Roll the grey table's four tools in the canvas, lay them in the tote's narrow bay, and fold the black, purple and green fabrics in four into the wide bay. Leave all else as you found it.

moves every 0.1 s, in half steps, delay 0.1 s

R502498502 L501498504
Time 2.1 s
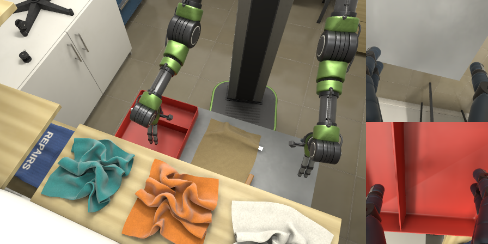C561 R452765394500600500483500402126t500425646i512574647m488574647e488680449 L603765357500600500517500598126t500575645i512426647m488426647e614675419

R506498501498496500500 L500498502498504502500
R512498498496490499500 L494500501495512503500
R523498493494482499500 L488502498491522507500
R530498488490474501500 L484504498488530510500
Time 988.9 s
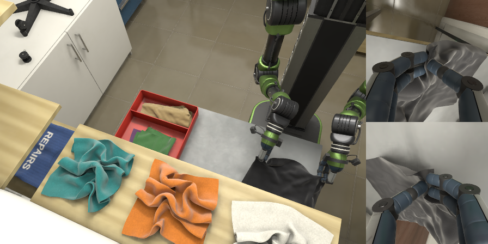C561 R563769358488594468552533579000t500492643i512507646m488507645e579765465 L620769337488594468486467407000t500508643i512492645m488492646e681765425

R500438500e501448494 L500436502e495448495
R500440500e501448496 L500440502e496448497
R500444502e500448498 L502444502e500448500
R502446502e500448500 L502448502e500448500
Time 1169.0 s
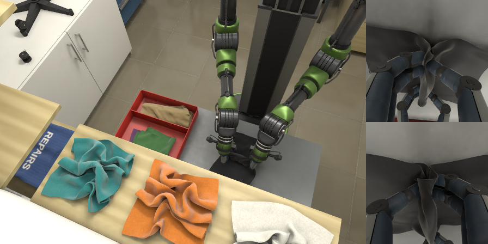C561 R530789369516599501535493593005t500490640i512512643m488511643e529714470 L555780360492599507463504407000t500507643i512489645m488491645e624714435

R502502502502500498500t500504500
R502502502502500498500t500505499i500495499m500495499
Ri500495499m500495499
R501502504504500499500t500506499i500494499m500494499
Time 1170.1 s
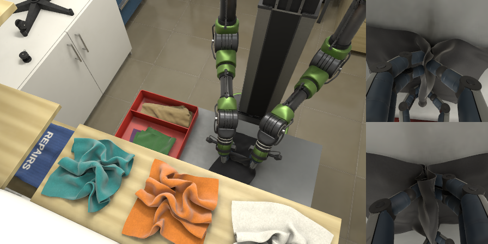C561 R530789369518598504535490593003t500491642i512510645m488510645e529713468 L555780360492599507463504407000t500507643i512489645m488491645e624714435

Rm500497499
hold
hold
Ri500496499m500496499
hold
Rt500503500
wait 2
R501502504t500503499m500495498 L500494500
R501496504i500495499 L500490500
R501490504500500502500 L502484502500500502500
R501482504498500502500t500504499 L502482502
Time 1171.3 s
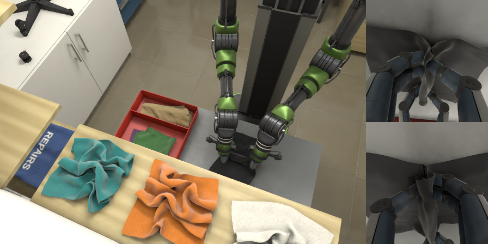C561 R530788369518598504535490593002t500491643i512510645m488509645e529714468 L555779359492599507463504407000t500507643i512489645m488491645e624714435

R502478502496500501500m500496499 L502480502
R502474502496500501500 L502478502
R500474500t500504499i500496499 L500478502
R500474502498500502500m500496499 L502478502
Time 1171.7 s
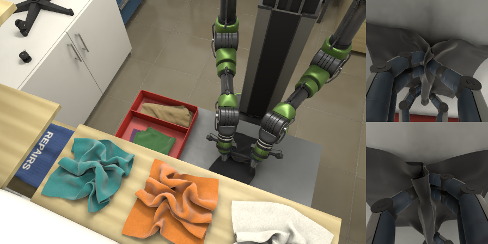C561 R530785370517599502535492593000t500491643i512509645m488508645e529714470 L555776360491599507463503407000t500507643i512489645m488491645e625714436

R500476500498500502500 L500478502502500502500
R502476502498500502500t500505498i500495498 L500478502
R502480500498500502500m500495498 L502482502
R502484502498500502500 L502486502
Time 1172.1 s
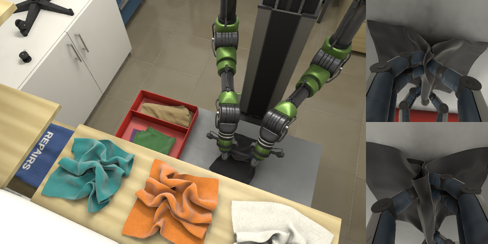C561 R530780370516599501535494593000t500491643i512508645m488508645e529714472 L555772360490599508463504407000t500507643i512489645m488491645e625714436

hold
R500496502
hold
hold
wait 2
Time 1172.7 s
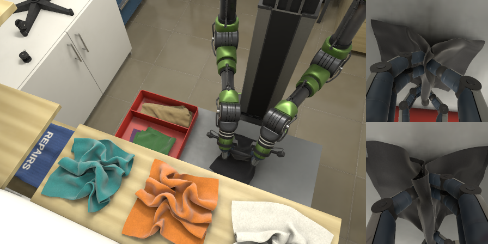C561 R530779370515599500535495593000t500491643i512508645m488508645e529714472 L555771360490599508463504407000t500507643i512489645m488491645e625714436

R500490502 L500490502
R500480502498500500500 L500480502
R502468502 L500470502
R502462502498500502500 L502462502498500500500
R502458502498500502500 L502456502
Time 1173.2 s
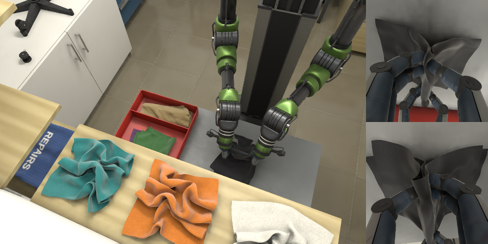C561 R530776370515599499535495593000t500491643i512508645m488508645e529714473 L555769360490599508463504407000t500507643i512489645m488491645e625714436

R500456502 L502454502498500502500
R500454500498502500500 L500456502
R500454500 L500456500
R502456502498500502500 L502456500
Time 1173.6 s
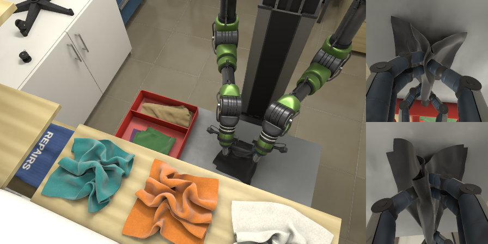C561 R530769369514599498536497593000t500491643i512508645m488508645e529714474 L555761360489599507463502407000t500507643i512489645m488491645e626714436

R502456502498500502500 L502454500498500500500
R502456502498500502500 L502454502
R500454502 L500454502
R500454502498500500500 L500456502
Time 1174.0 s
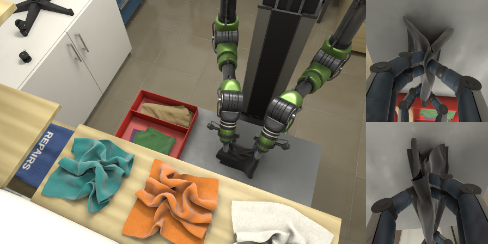C561 R530761369514599496536498593000t500491643i512508645m488508645e529714474 L556753360489599506464502407000t500507643i512489645m488491645e625714436

R500454502 L500456502498498500500
R500456502498500502500 L502456502
R502456502 L502456502
R502456502 L502454502
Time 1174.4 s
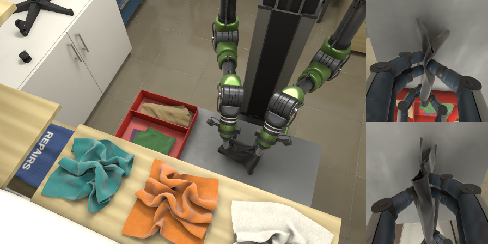C561 R530753369514599495536500593000t500491643i512508645m488508645e529714474 L555745360489599505464501407000t500507643i512489645m488491645e624714435

R502454502 L502454502
R502454502 L500454502
R502454502 L500456502
R502456502 L501456504
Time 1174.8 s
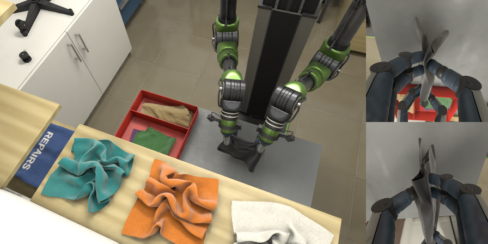C561 R530745370513599495536500593000t500491643i512508645m488508645e529714472 L556737360489599505464501407000t500507643i512489645m488491645e622713433

R502456502 L501456504
R501456504 L502454502
R501456504 L502456502
R500462502 L502462502
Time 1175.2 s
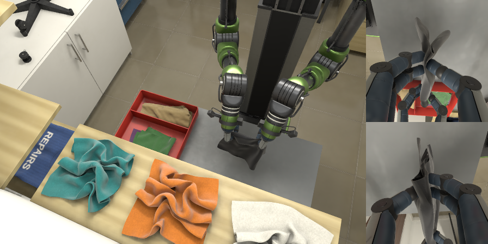C561 R530738370513599495536500593000t500491643i512508645m488508645e529714470 L556730360489599505464501407000t500507643i512489645m488491645e620713431

R500472502 L502472502
R500484502 L500484502
R502492502
hold
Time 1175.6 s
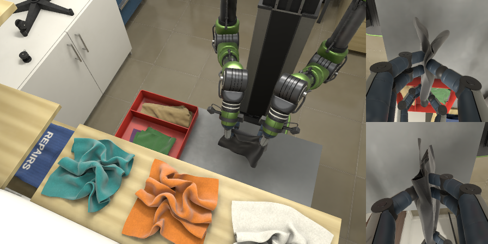C561 R530732370513599495536500593000t500491643i512508645m488508645e529713468 L556724360489599505464501407000t500507643i512489645m488491645e618712429

L502498502500500502500
hold
hold
hold
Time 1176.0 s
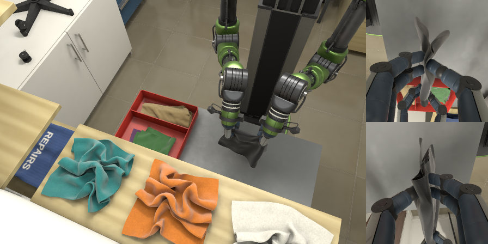C561 R530732370513599495536500593000t500491643i512508645m488508645e529713467 L556724360488599505464500407000t500507643i512489645m488491645e619712429

hold
hold
hold
hold
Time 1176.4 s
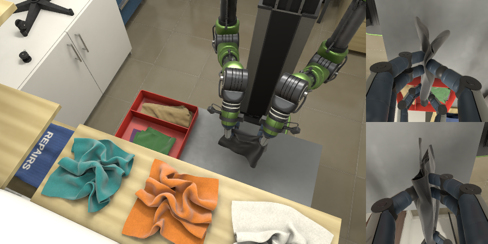C561 R530732370513599495536500593000t500491643i512508645m488508645e529713467 L556724360488599505464500407000t500507643i512489645m488491645e619712429

hold
hold
hold
hold
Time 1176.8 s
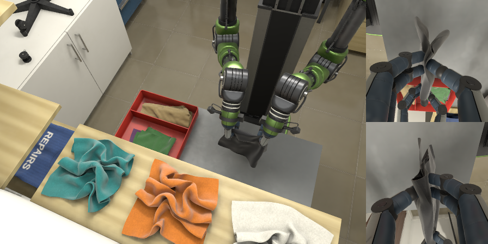C561 R530732370513599495536500593000t500491643i512508645m488508645e529713467 L556724360488599505464500407000t500507643i512489645m488491645e619712429

hold
B500499500
B500494500
B500485500
B500475499
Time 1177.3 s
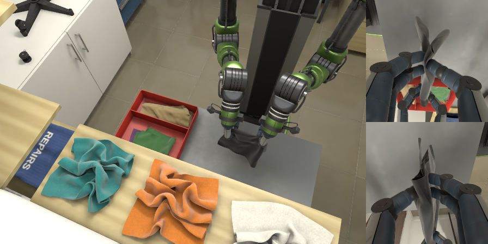C561 R530732370513599495536500593000t500491643i512508645m488508645e528713468 L555724360488599505464500407000t500507643i512489645m488491645e618712429

B500466499
B500458499
B500450499
B499444498
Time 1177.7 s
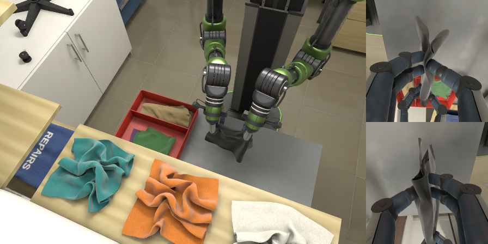C561 R514732376513599495536500593000t500491643i512508645m488508645e516713473 L539724366488599505464500407000t500507643i512489645m488491645e605712434

B499440498
B500437498
B500434498
L498500502 B500433498
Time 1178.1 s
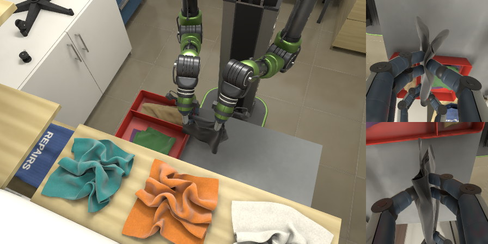C561 R489732386513599495537500593000t500491643i512508645m488508645e492713482 L514724376488599505463500407000t500507643i512489645m488491645e581712443

B499434498
B500436498
B500439499
B500444499
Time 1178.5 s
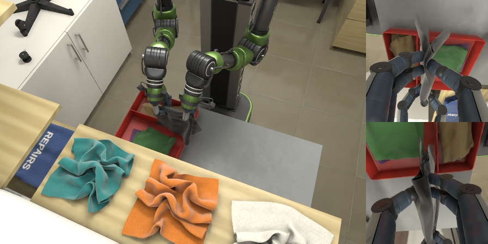C561 R462732397513599495538500593000t500491643i512508645m488508645e465713493 L487724387489599505463500407000t500507643i512489645m488491645e554712454

B499450499
B500457499
B500465499
B500474499
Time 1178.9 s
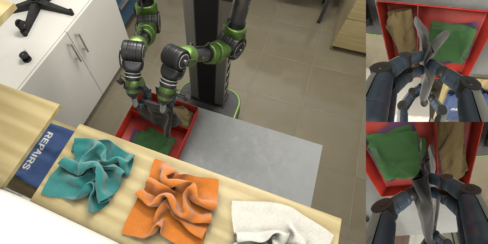C561 R442732405513599495538500593000t500491643i512508645m488508645e445713502 L467724395489599505463500407000t500507643i512489645m488491645e534712462

B500484499
B500493500
hold
hold
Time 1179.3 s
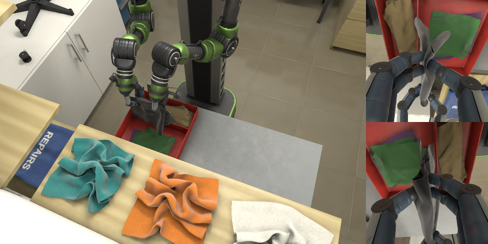C561 R436732407513599495538500593000t500491643i512508645m488508645e438713504 L461724397489599505463500407000t500507643i512489645m488491645e526712465

hold
hold
hold
hold
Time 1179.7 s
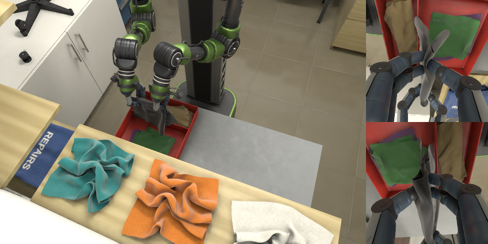C561 R437732407513599495538500593000t500491643i512508645m488508645e438713505 L462724397488599505463500407000t500507643i512489645m488491645e526712465

hold
hold
hold
hold
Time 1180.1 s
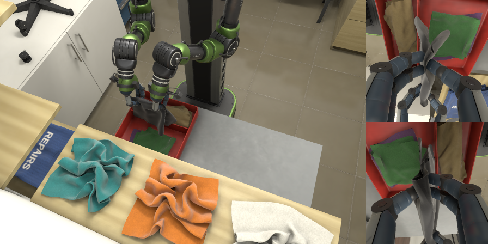C561 R437732407513599495538500593000t500491643i512508645m488508645e438713505 L462724397488599505463500407000t500507643i512489645m488491645e526712465

hold
R503500508502500498500 L502500510502500498500
R508500517504498499500 L507502519504500499500
R512502528508498497500 L512502530507500497500
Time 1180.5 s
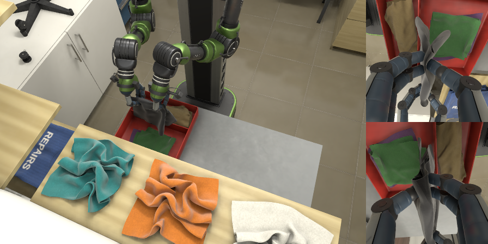C561 R437732407513599495538499593000t500491643i512508645m488508645e438713505 L462725397489599506463501407000t500507643i512489645m488491645e526712465

R515504535511498496500 L517502537508500497500
R516504539511498496500 L518502539511502496500
R516504539511496496500 L518506541513502496500
R516504539511496496500 L518506541513502494500
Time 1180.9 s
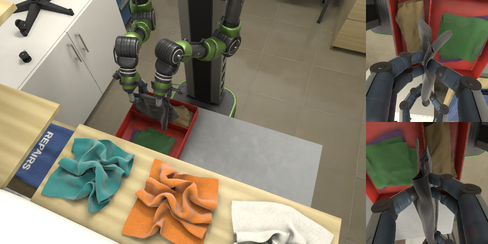C561 R440733413516599501536493593000t500491643i512508645m488508645e438714507 L465725403491599511462507408000t500507643i512489645m488491645e528713467

R516504539513496496500 L516504543513500494500
R516506539513496496500 L518504543511500494500
R517508537513496494500 L518508541513500496500
R515512537515498494500 L516512539513502496500
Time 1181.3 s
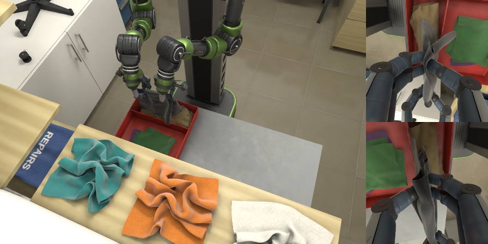C561 R443734420518598509534485593000t500491643i512508645m488508645e438714509 L468726411495598518462515409000t500507643i512489645m488491645e530713469

R513516534515498494500 L515516537515502494500
R511522532517498494500 L513522534515502494500
R512528528515498494500 L511528532517502494500
R509532524513498496500 L510534528515502494500
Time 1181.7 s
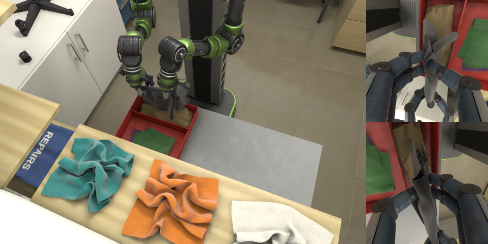C561 R445737426522596518532475592000t500491643i512508645m488508645e438714511 L471730417498596527462524411000t500507643i512489645m488491645e532714471

R507536519511498496500 L509538522511502496500
R504538513508498497500 L506540515508500497500
R503538508 L505540509504500499500
R501532504 L503536505
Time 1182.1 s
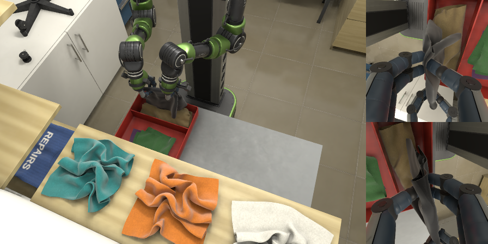C561 R446744429524594525530468590000t500491643i512508645m488508645e438714512 L472736421501594534462532413000t500507643i512489645m488491645e534714473

R502524502 L502526502
R502514502500500500500 L500514502500500500500
hold
hold
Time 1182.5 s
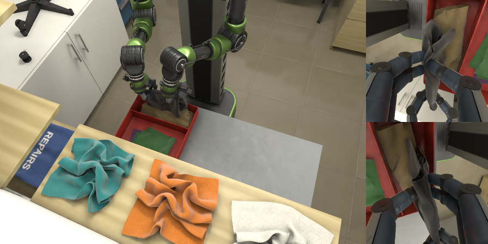C561 R447748429524594526530468590000t500491643i512508645m488508645e438714514 L472741421501594534462532413000t500507643i512489645m488491645e535714474

hold
hold
hold
hold
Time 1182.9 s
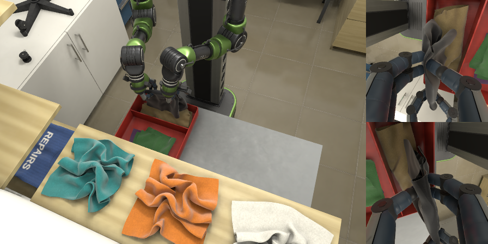C561 R447748429524594526530468590000t500491643i512508645m488508645e438714514 L472741421501594534462532413000t500507643i512489645m488491645e535714474

hold
R499500496 L499502496
R496504489 L496504487
R493506481498500500500 L493506477498500502500
R491508476496500501500 L490508470496500501500
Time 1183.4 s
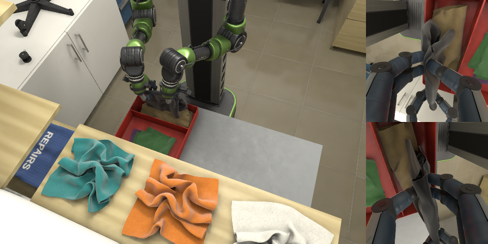C561 R446749428524594526530468590000t500491643i512508645m488508645e438714513 L472742419501594534462532413000t500507643i512489645m488491645e535714474

R492510473 L489510468496500501500
R492510473496502501500 L489512468496500501500
R492512473494502501500 L489512468493498503500
R492514475493502503500 L490514470493498503500
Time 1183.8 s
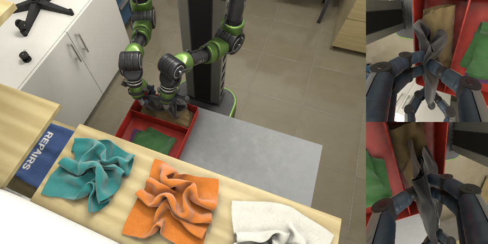C561 R444751423523594523531470590000t500491643i512508645m488508645e438714510 L470744413500595532462530413000t500507643i512489645m488491645e532714471

R491514476493500503500 L490516470492498503500
R491516476493500503500 L490518472492500503500
R491516476492500503500 L490518470492500503500
R491518476492502503500 L490518472492500503500
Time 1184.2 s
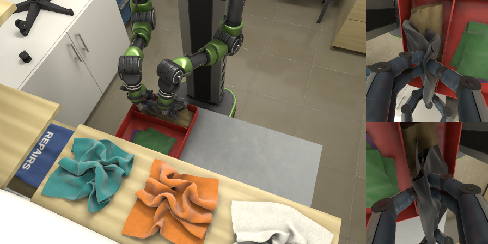C561 R443753418522596520531474591000t500491643i512508645m488508645e438714508 L468747408498596528462525411000t500507643i512489645m488491645e531714469

R491518478492502503500 L490518470492498503500
R491518478492502503500 L490520472492498503500
R491518476492500503500 L490520472492498503500
R491518476492500503500 L490520472492500503500
